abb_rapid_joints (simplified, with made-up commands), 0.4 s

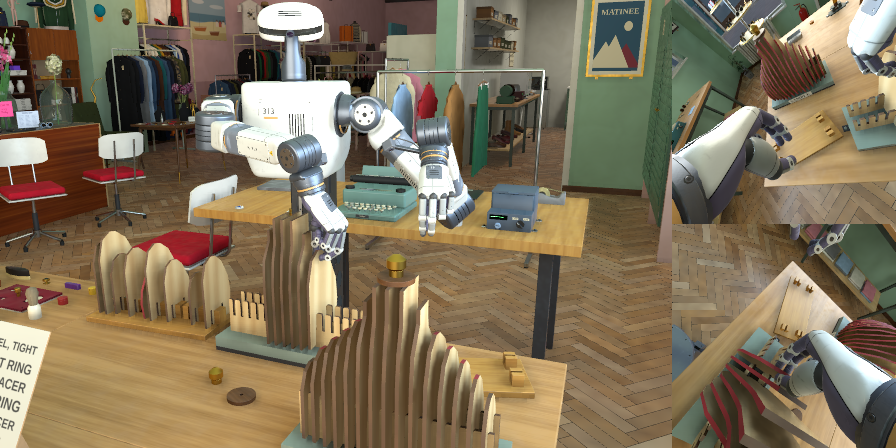R joints 87 -21 -94 42 100 -71 -25, 522 221 246, -7 -34 -94, 5 94 -34, 3, tips 14 39 124, 22 58 125, 4 56 124, -10 40 67, -22 39 60. L joints 4 43 26 125 44 -101 15, 440 440 293, 0 0 -100, -98 -17 0, 23, tips 15 -28 124, 23 -66 126, 6 -66 125, -10 -40 66, -21 -39 59. Torso joints 766. Base. Camera 1703 600 637, -93 -27 -26, -28 96 -1
T_ROB_R: MoveAbsJ [86.9,-20.6,-94.4,41.9,100.2,-71.1,-25.2], v10, fine, tool0;
T_ROB_R: g_MoveTo 3.5;
T_ROB_R: Set_thumb [14.3,38.8,124.0];
T_ROB_R: Set_index [21.7,58.1,125.4];
T_ROB_R: Set_middle [3.9,56.4,124.1];
T_ROB_R: Set_ring [-9.8,40.2,66.5];
T_ROB_R: Set_little [-21.7,39.2,59.9];
T_ROB_L: MoveAbsJ [4.1,43.1,26.2,125.2,43.9,-100.5,14.6], v10, fine, tool0;
T_ROB_L: g_MoveTo 22.7;
T_ROB_L: Set_thumb [14.8,-28.0,124.5];
T_ROB_L: Set_index [23.4,-65.6,125.7];
T_ROB_L: Set_middle [6.1,-65.7,125.1];
T_ROB_L: Set_ring [-10.0,-40.2,65.9];
T_ROB_L: Set_little [-21.3,-39.3,59.1];
Set_torso [765.9];
Set_base [0.0,0.0,0.0];

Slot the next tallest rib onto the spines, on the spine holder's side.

T_ROB_R: MoveAbsJ [86.1,-20.9,-94.6,41.1,99.8,-70.8,-25.8], v20, fine, tool0;
T_ROB_R: g_MoveTo 0.0;
T_ROB_R: Set_thumb [14.3,48.4,120.3];
T_ROB_R: Set_index [21.5,55.9,124.2];
T_ROB_R: Set_middle [4.1,53.9,123.1];
T_ROB_R: Set_ring [-9.8,40.2,66.6];
T_ROB_R: Set_little [-21.3,39.5,59.2];
T_ROB_L: MoveAbsJ [4.2,43.1,26.1,125.1,43.9,-100.5,14.6], v10, fine, tool0;
T_ROB_L: g_MoveTo 22.9;
T_ROB_L: Set_thumb [14.8,-27.0,124.6];
T_ROB_L: Set_index [22.7,-65.7,125.7];
T_ROB_L: Set_middle [6.1,-65.8,125.0];
T_ROB_L: Set_ring [-10.5,-39.8,66.7];
T_ROB_L: Set_little [-21.1,-39.3,59.0];
